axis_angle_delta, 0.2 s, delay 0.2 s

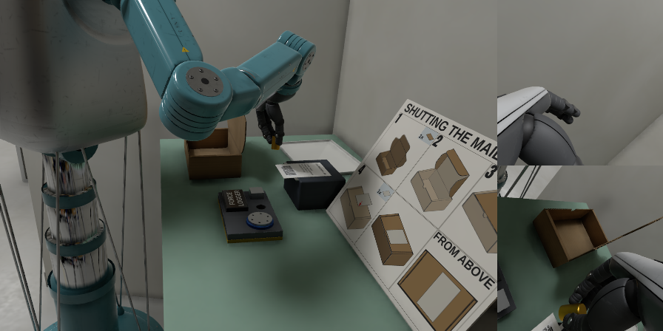R 268 -423 145, 11 -21 -97, 44 89 -14, 12, tips 15 34 124, 21 61 125, 4 62 125. L 350 193 228, 31 -93 18, -94 -33 -11, 96, tips 15 12 123, 21 -106 124, 4 -106 125. Base. Camera -529 -870 476, 77 50 -40, 56 -83 4

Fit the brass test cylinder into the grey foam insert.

right position: -8.1 -2.7 -4.5; rotation: -0.23 0.68 -0.69 4.1; gripper: 0.0; thumb: 0.2 1.8 -0.6; index: -0.1 -1.2 -0.4; middle: 0.0 -0.6 -0.2
left position: 0.0 0.0 0.0
base: 0.0 0.0 0.0
